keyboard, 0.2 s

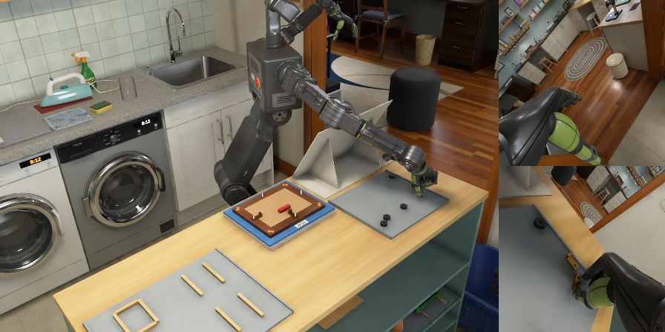R 571 1028 1509, 10 99 -8, 62 0 78, 0, tips 15 37 125, 16 56 126, 6 43 74, -10 40 66, -21 39 60. L 450 730 2508, 0 100 0, -97 0 -26, 96, tips 15 12 123, 21 -106 124, 4 -106 125, -13 -107 122, -28 -104 102. Base. Camera 1061, -3 50 86, 100 6 0

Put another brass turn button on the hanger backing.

R> d1 r29 thumb 1 1 -2 index 1 -2 -1 little 0 0 -1
